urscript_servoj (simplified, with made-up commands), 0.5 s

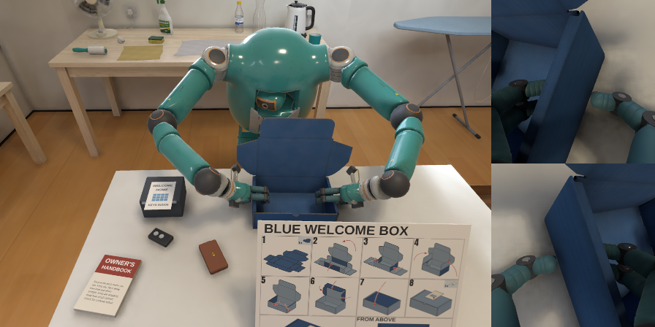R joints 89 52 -55 74 118 -85 -43, 527 -95 21, -37 59 -71, 31 81 51, 40, tips 0 -26 127, 12 31 131, -12 33 131. L joints 94 54 -63 67 -56 88 128, 537 123 22, -41 -56 -71, -27 83 -49, 42, tips 0 27 128, 12 -31 131, -12 -33 130. Torso joints 341. Base. Camera 1193 -158 734, -77 3 -64, 3 100 1
right: servoj([1.5475, 0.9161, -0.9526, 1.2834, 2.0588, -1.4868, -0.7583])
right: rq_move(174)
right: set_thumb([0.000, -0.026, 0.127])
right: set_index([0.012, 0.031, 0.131])
right: set_middle([-0.012, 0.033, 0.131])
left: servoj([1.6383, 0.9399, -1.0995, 1.1620, -0.9749, 1.5344, 2.2393])
left: rq_move(170)
left: set_thumb([0.000, 0.027, 0.128])
left: set_index([0.012, -0.031, 0.131])
left: set_middle([-0.012, -0.033, 0.130])
set_torso([0.341])
set_base([0.000, 0.000, 0.0000])

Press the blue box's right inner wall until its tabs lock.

right: servoj([1.5241, 0.9133, -0.9525, 1.2705, 2.0604, -1.4810, -0.7834])
right: rq_move(135)
right: set_thumb([0.000, -0.045, 0.130])
right: set_index([0.012, 0.031, 0.130])
right: set_middle([-0.012, 0.032, 0.130])
left: servoj([1.6251, 0.9347, -1.1006, 1.1474, -0.9730, 1.5357, 2.2219])
left: rq_move(140)
left: set_thumb([0.000, 0.043, 0.131])
left: set_index([0.012, -0.031, 0.130])
left: set_middle([-0.012, -0.031, 0.131])
set_torso([0.340])
set_base([0.000, 0.000, -0.0001])
